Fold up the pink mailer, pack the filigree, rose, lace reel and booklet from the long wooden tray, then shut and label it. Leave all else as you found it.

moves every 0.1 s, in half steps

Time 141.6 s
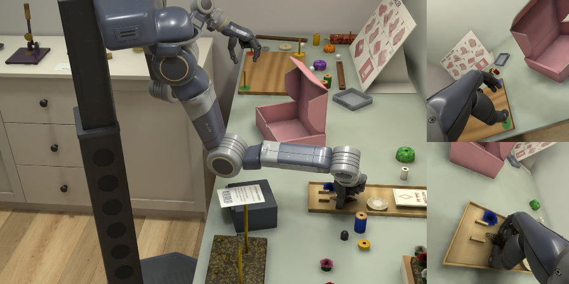C532 R578743552499600500540500592015t517524606i518564607m506544574r490540565l479539559e501700552 L522700700514599500401514505050t515486624i524421625m506421626r490460566l478461560e455704662

Rt500504499i500496499
Rm500500497r500500497
Rt500503500i500497500m500500497r500500497l500500498
Ri500496499m500500497l500500498
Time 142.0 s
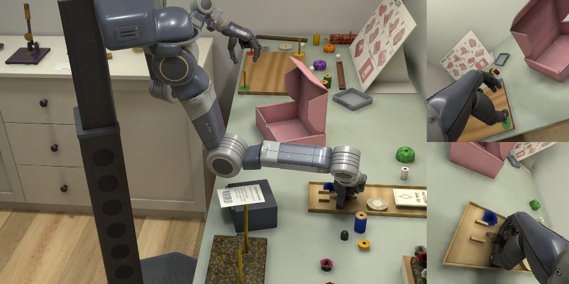C532 R578743552499600500540500592010t517528606i518562607m506544569r490540562l479539556e501700552 L522700700514599500401514505050t515486624i524421625m506421626r490460566l478461560e455704662

Rt500503499m500500497r500500497l500500498
Ri501496499m500500497r500500497l500501498
R498492500t500502500i500498500r500501498
R498484500
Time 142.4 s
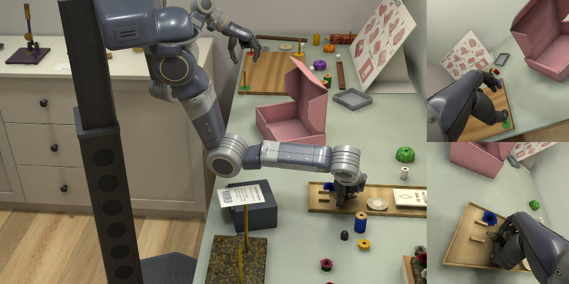C532 R578742552499600500540500592007t517530606i518560607m506544566r491541559l479540553e501700552 L522700700514599500401514505050t515486624i524421625m506421626r490460566l478461560e455704662

R498480500i500498500m500500501r499501501l500501501
R500476500t500501500l500500501
R500458500i500497499
R498444500
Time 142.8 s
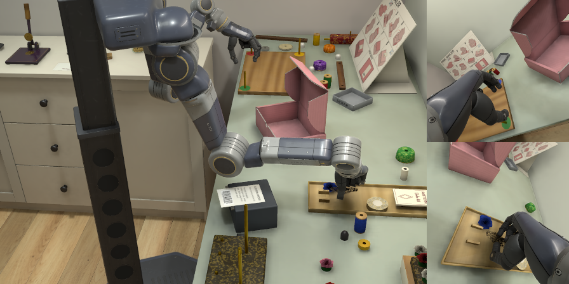C532 R579734552500600500540500592006t518531606i518559608m506544567r490541560l478540554e502700552 L522700700514599500401514505050t515486624i524421625m506421626r490460566l478461560e455704662

R496460499
R496486499
hold
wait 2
R494454499500508498500
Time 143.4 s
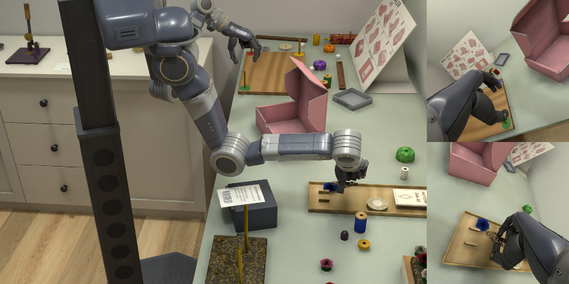C532 R578731552499600500540500592006t518531606i518559608m506544567r490541560l478540554e503699552 L522700700514599500401514505050t515486624i524421625m506421626r490460566l478461560e455704662

R488412500498516498500
R471410518498522498500
R456430539498526500500
R444458559498528500500t500502499i501496498
